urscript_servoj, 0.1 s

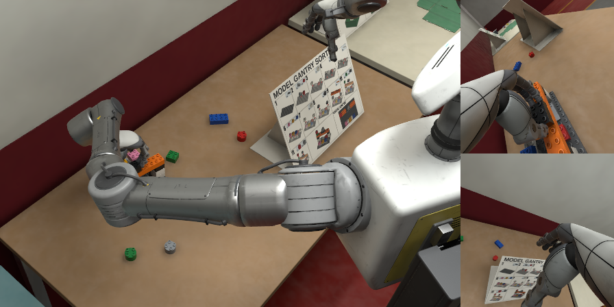R joints 92 50 -58 110 -110 97 -103, 558 -54 501, 0 0 -100, 100 0 0, 104, tips 9 -10 133, 25 112 135, 7 113 135, -11 113 131. L joints 41 58 -47 67 108 -63 -71, 647 431 107, -1 0 -100, -32 95 1, 41, tips 14 -22 134, 26 -78 135, 7 -79 135, -11 -47 60. Torso joints 930. Base. Camera -386 624 1306, 61 -30 -74, -37 -93 7
servoj([1.6014, 0.8674, -1.0061, 1.9275, -1.9250, 1.6854, -1.8060]) # right
rq_move(0) # right
set_thumb([0.009, -0.010, 0.133]) # right
set_index([0.025, 0.112, 0.135]) # right
set_middle([0.007, 0.113, 0.135]) # right
set_ring([-0.011, 0.113, 0.131]) # right
servoj([0.7218, 1.0096, -0.8164, 1.1774, 1.8767, -1.0951, -1.2340]) # left
rq_move(154) # left
set_thumb([0.014, -0.022, 0.134]) # left
set_index([0.026, -0.078, 0.135]) # left
set_middle([0.007, -0.079, 0.135]) # left
set_ring([-0.011, -0.047, 0.060]) # left
set_torso([0.930])
set_base([0.000, 0.000, 0.0000])

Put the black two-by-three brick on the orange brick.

servoj([1.6016, 0.8634, -1.0079, 1.9190, -1.9263, 1.6837, -1.8109]) # right
servoj([0.7194, 0.9857, -0.8171, 1.1394, 1.8735, -1.0960, -1.2593]) # left
rq_move(191) # left
set_thumb([0.018, -0.064, 0.118]) # left
set_index([0.024, -0.056, 0.129]) # left
set_middle([0.006, -0.058, 0.127]) # left
set_ring([-0.012, -0.046, 0.060]) # left
set_base([0.000, 0.000, 0.0001])
